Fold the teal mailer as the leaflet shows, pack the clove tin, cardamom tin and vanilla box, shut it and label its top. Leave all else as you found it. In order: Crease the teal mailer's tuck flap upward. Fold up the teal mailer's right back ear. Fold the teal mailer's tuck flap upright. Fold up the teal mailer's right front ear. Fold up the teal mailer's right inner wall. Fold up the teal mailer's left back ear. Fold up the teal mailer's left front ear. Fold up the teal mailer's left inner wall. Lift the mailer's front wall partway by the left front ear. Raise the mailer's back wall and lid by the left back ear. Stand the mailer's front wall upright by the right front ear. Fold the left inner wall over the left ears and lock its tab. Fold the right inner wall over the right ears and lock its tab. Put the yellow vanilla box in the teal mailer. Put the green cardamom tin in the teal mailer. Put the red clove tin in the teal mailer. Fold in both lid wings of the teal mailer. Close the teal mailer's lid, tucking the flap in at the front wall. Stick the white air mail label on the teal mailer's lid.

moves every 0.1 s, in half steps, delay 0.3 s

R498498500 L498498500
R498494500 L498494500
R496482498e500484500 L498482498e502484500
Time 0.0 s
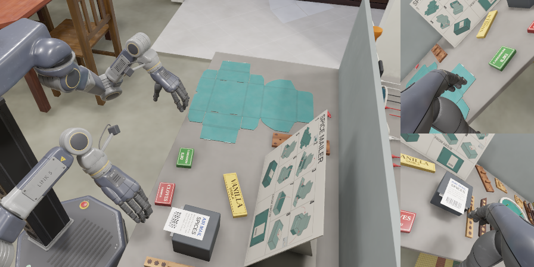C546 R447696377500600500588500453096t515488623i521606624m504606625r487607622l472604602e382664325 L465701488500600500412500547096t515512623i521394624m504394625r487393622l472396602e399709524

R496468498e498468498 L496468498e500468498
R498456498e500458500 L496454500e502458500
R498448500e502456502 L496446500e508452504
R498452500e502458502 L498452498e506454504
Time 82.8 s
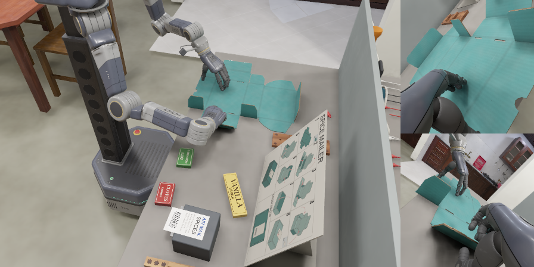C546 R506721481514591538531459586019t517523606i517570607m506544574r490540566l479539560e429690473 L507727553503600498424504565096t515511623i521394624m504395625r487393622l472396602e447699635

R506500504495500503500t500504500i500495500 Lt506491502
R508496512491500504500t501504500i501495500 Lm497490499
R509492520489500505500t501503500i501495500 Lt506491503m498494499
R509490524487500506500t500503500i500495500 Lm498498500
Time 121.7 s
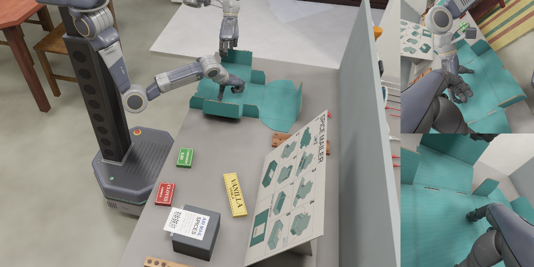C546 R525728533504600501579496561096t515487623i523602625m506607625r490540566l479539559e434696489 L519694566501600505515495599067t515512623i524430625m506431625r490460566l478460559e486670647

L463508506496500502500t500494499i501503501m500503501r500500501l500500501
Rm501480503 L469512505t500491499
L476520505498500501500t500490500
L478526504498500501500t500487500
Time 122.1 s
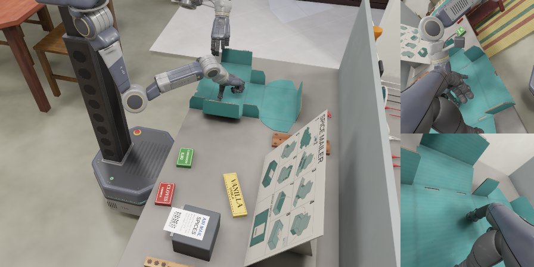C546 R525728533504600501579496561096t515487623i523602625m506607625r490540566l479539559e434696489 L510695568501600503515497599048t515496625i523432626m506433625r490460566l479461559e480674650

L479528503498500501500t500486500
L484530503t500492500i499502500m500501500
Rm501480502 L487528501t501486497i499508498m500507498r500499498l500500498
L494526501t500495500i500500499m500500501r500499500l500501500e482510504
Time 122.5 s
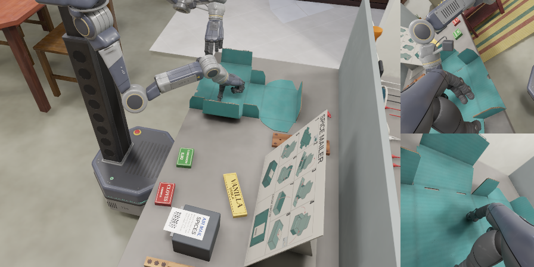C546 R525728533504600501579496561096t515487623i523603625m506607625r490540566l479539559e434696489 L504699570501600501515499599033t515482625i524434626m506434625r490460566l479461560e473679652

L498524501t501490498i500503499m500503499r500500499l500500499e486506504
L502522499t500502501i500495501m500496501r500500501l500500501e489508501
L503522497498500501500i500497501e490508498
L501516497t499504501e493506499
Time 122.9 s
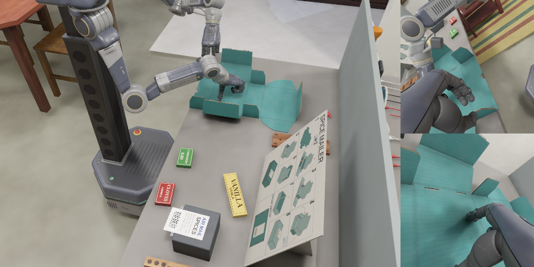C546 R525728533504600501579496561096t515487623i523603625m506606625r490540566l479539559e434696489 L501705570500600500515500599018t515470624i523438625m506437625r490459565l479461559e467683652

Rt497518503 L502506499e497502499
hold
hold
Rt497519504
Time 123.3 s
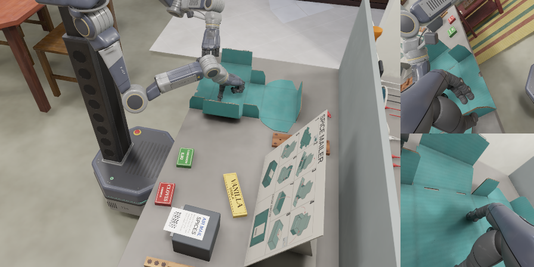C546 R525728533504600501579496561096t515487623i523603625m506606625r490540566l479539559e434696489 L501709570500600499515500599022t515472624i524434626m506434625r490459566l478461560e465684652

hold
Rt497520504
hold
Rt497520504
Rm501481502
Rt497520504
Rt497521504
Rt497520504
Rt497519504 Lt500499500i500501500m500501500
Rt496518504 L502508499t500495500i500506500m500505500
Rt496517503 L502518499
Rt496516503 L502524499t500495500i500506500m500505500
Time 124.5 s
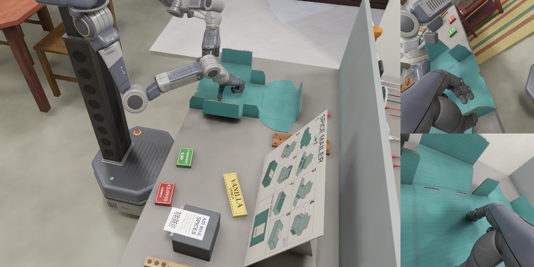C546 R525728533504600501579496561096t515487623i523603625m507607625r490540566l479539559e434696489 L501709570500600500515500599023t515472624i524434626m506434625r490459566l478461560e465684652

L501524497t500496500i500506500m500505500
Rt496515503 L501522497t500496500i500506500m500505500
Rt496514503m500481503 L502518499t500496500i500506500m500505500
L502512499t500496500i500506500m500505500
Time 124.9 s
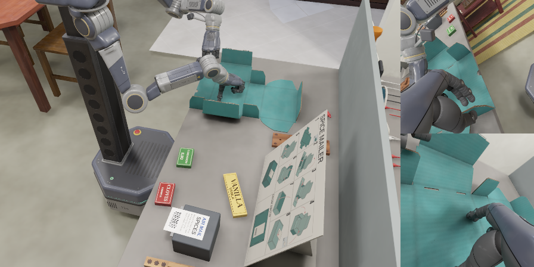C546 R525728533504600501579496561096t515486622i523603625m507606625r490540566l479539559e434696489 L501712570500600499515501599012t515467624i524440626m506439625r490459566l478461560e463685652

L502510499t500496500m500505500
Lt500499500m500501500
L504506498t502484494i498508496m499506496r500500498l501500499
Lt504470485i496514493m499512492r500500497l501500497
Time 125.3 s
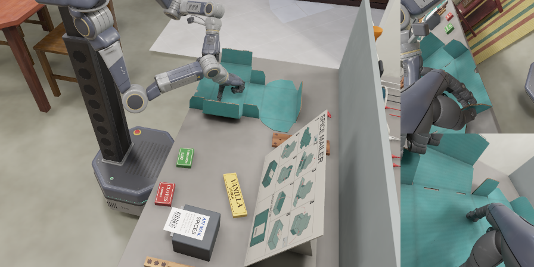C546 R525728533504600501579496561096t515486622i523603625m506606625r490540566l479539559e434696489 L501716570500600499515501599002t515463624i524447626m507445626r490459566l478461560e462687651

L505502497t505463479i495518490m498516490
L511498495r500500497l501500497
Rt497513503 L519492493i494519490m496516491r500500497l501500498
L533486491l501500498
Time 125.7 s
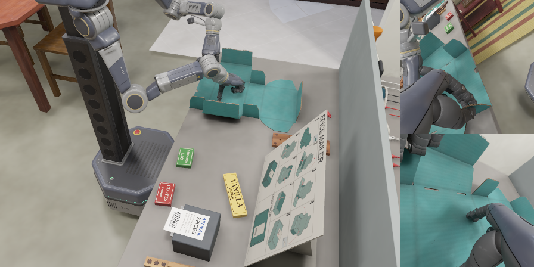C546 R525728533504600501579496561096t514486622i523603625m506606625r490540566l479539559e434696489 L501716570500600499515501599000t515461624i524449626m507447624r490459565l479461558e462687651

Rm501482502 L548484489m497517490r500500497l500500498
L560486486
L569494482t504466481i493519491r500499497l500500498
L573506482
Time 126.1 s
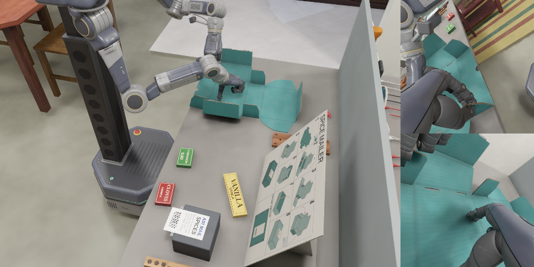C546 R525728533504600501579496561096t514486622i523604625m506606625r490540566l479539559e434696489 L504714569499600500515501599000t516460623i525449625m507447625r490460561l479461555e466685650

Rt498512503m502481502 L572520485
L560530486m498518488r499499498l500499499e527486483
L546538490
Rt497512503 L534540493
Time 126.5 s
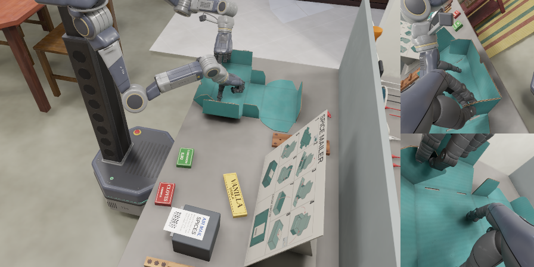C546 R525728533504600501579496561096t514487622i523604625m506607625r490540566l479539559e434696489 L515712566498600500515501599000t517460624i524449625m506447626r490459558l479461553e476680647

L520536495r500499499l500499499
Rt497512503 L503518501
L485496505
Rt497512503 L467482511
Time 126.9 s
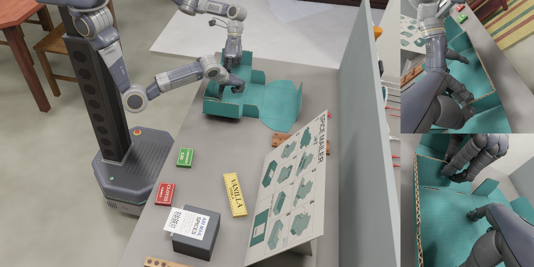C546 R525728533504600501579496561096t515486622i523604625m506606625r490540566l479539559e434696489 L525716563498600499515501599000t516460623i524449625m506447626r490458557l479460552e481678643

Rm501482503 L456480514
Rt497512503m501483503 L463486510
L482496504
Lt504465481m498516491l500499500
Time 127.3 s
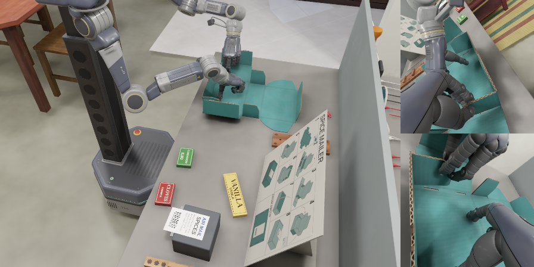C546 R525728533504600501579496561096t515486622i523604625m507606625r490540566l479539559e434696489 L522714564499600499515501599000t515460624i524449625m506447625r490457556l478459551e479679645

L499502498
Lt504466482m498515492
L492502502t501483493i498509496m499507496
Rt497511503 L482500504t500500499i500499500m499500500l500501500
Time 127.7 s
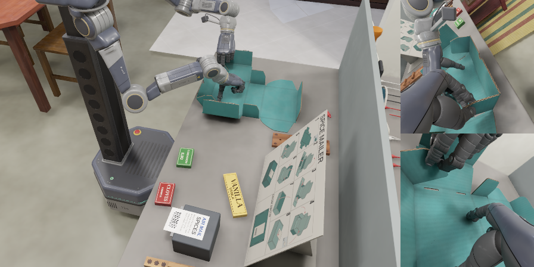C546 R525728533504600501579496561096t515486622i524604625m507606625r490540566l479539559e434696489 L517712566500600499515501599000t516460624i523449626m506448624r490457556l478459551e476680647

Rm501484503 L478500506t500501500i500498500m500498500
L484498503t500502500i500497500m500497501
L496484500t500502500i500496500m500496501e508490507
L507464497t500508500i500489500m500490501r500501502l501500501
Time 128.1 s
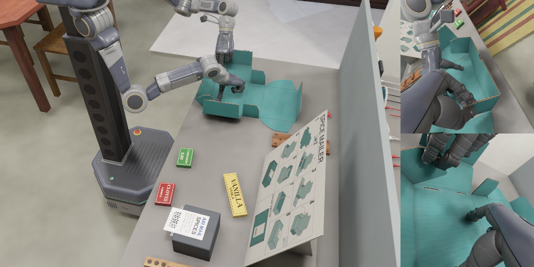C546 R525728533504600501579496561096t515486622i524604625m507606625r490540566l479539559e434696489 L515712566501600499515501599000t516462624i524449626m507448623r490457556l478458551e474681648

Rt497512503 L533462491501498497500t500509500i500488500m500489501r500501504l501501503
L567474483499496494500t500506501i500491500r500503505l501502504
L588486477499496494500t499503500r500501506l501501505
L595496476498496492500e552464470
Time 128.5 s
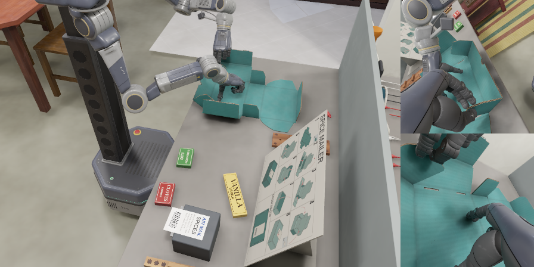C546 R525728533504600501579496561096t515486622i524604625m507606625r490540566l479539559e434696489 L513708567500600500515500599008t516466624i524443626m507443624r490458556l478459551e475680649

Rm500484502 L595502476498494492500r500499503l500500503
L596504478500494491500r500500502
L595506476499494489500r500500502l500500502
Rt496512503 L595508476498494490500
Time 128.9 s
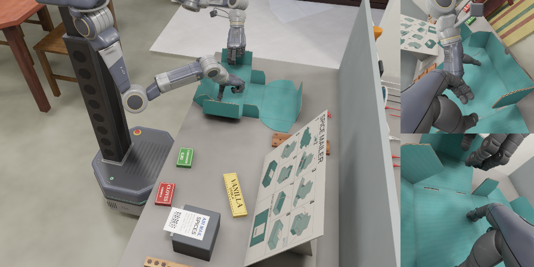C546 R525728533504600501579496561096t515486622i524604625m507606625r490540566l479539559e434696489 L531704563505600499512500599023t515472624i524434626m507435625r490460563l479461557e486673643

Rm501485503 L578516482498496492500
L550528488499498494500
L524526495500498496500
L508512498
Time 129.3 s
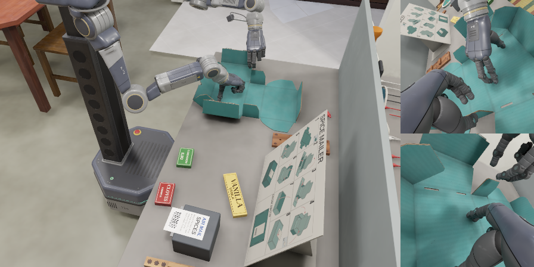C546 R525728533504600501579496561096t515486622i524604625m506606625r490540566l479539559e434696489 L552705558511599499507500600023t515472624i524434626m507434625r490459565l478461559e495666633

Rm500486503
hold
L502502499
hold
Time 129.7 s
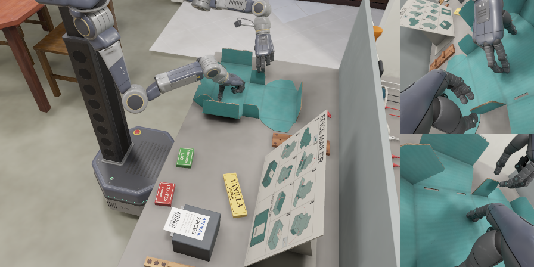C546 R525728533504600501579496561096t515486622i524604625m506606625r490540566l479539559e434696489 L559709556514599499506500600023t515472624i524434626m507434625r490459566l478461559e497666629

L501504497t500496500i500506500m499505500
Rt497512503 L502512499
L502522499t500496500i500506500m500505500e500500500
L502524499t500496500i500506500m500505500
Rm501486502 L503522501i500506500m500505500
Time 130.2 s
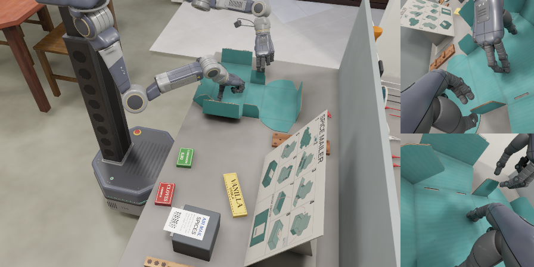C546 R525728533504600501579496561096t515486622i524604625m506606625r490540566l479539559e434696489 L559709556514599499506500600021t515472624i524435626m507435625r490459566l478461559e497666629

L502520499t500496500i500507499m500505500
L502516499t500496500i500506499m500505500
L500512500t500496500m500505500
L499508498t500496500m500504500
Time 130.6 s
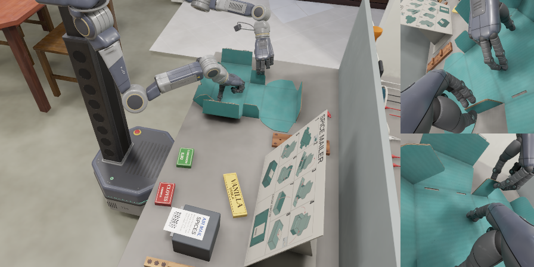C546 R525728533504600501579496561096t515486622i524604625m506606625r490540566l479539559e434696489 L559714556514599499506500600009t515467624i524443626m506442625r490459566l478461559e496666628

Lt501492497i499503499m500503498
Rm501486503 Lt503477490i497509496m499509494r500500498l501500498
L498506501t505466482i495515492m498515490r500500497
L494502501t506466481i495516491m498517489l501500497
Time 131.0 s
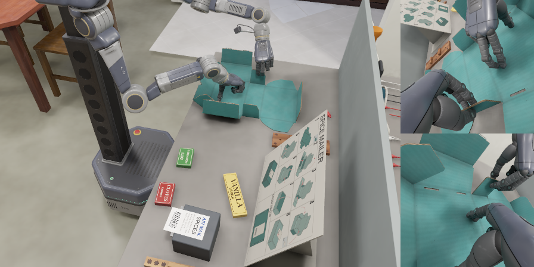C546 R525728533504600501579496561096t515486622i524604625m506606625r490540566l479539559e434696489 L559716556514599499506500600001t514464625i524449625m506447626r490459566l478461559e496667628

L486496502501500497500t506466482i494516492m498518490r500500497
L476492505500500496500i493515493r500500497l501500498
Rm500487503 L462488509500502496500l500500498
L450488510501502493500t507466481i494516491r500500497l500500498
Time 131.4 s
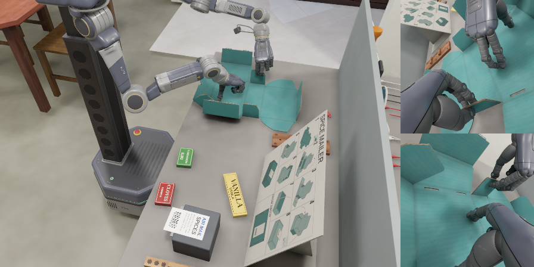C546 R525728533504600501579496561096t515486622i524604625m507606625r490540566l479539559e434696489 L559716556515599499506501600000t515461623i526451624m507448624r490459563l479461557e496668628

L439494510501500493500
L433502513499498494500i496517491m499517491r500499497l500499498e457530542
L436514514502500495500
L441524511503500497500
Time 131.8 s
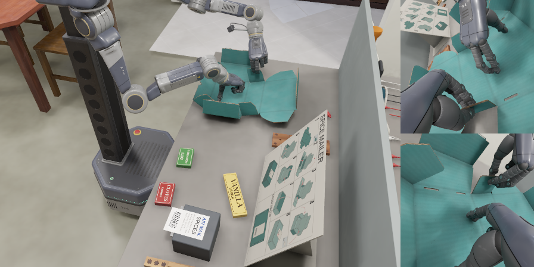C546 R525728533504600501579496561096t515486622i524604625m507606625r490540566l479539559e434696489 L553713557521598498507500600000t513461623i522450625m506448624r490460560l479460554e491672635

L451532509502500499500t509465481i495515492m499515493r500499498l500499499
Rm499487504 L462540509502500499500
L474542505503500501500
Rm499487503 L485544505503500503500
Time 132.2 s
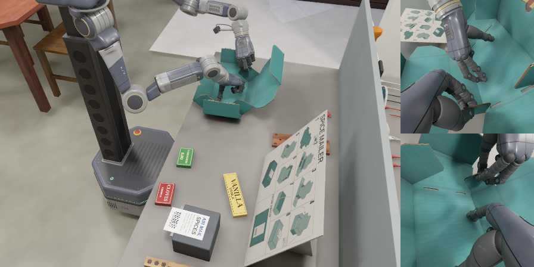C546 R525728533504600501579496562096t515486622i524604625m507606625r490540566l479539559e434696489 L541713560529596497506501600000t512462623i524452624m506449623r490459557l479460552e481678642

L495542504t510464481m498513495r499499500l500499499
L502538504t508465481m498515493
Rt499511502 L508532503
hold
